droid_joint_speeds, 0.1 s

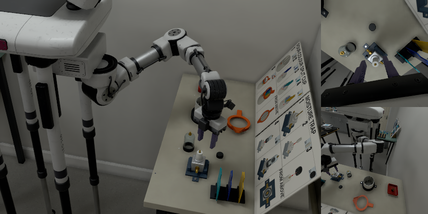R joints -52 104 82 118 -106 -90 -122, 651 -62 127, -1 0 -100, 82 -57 -1, 46. Torso joints 618. Base. Camera 635 -1119 1037, -12 80 -59, 98 18 4

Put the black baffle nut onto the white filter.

[-0.15, 0.00, 0.21, -0.43, 0.08, 0.06, 0.33, 0.55, -0.001, 0.000, 0.000, 0.00]
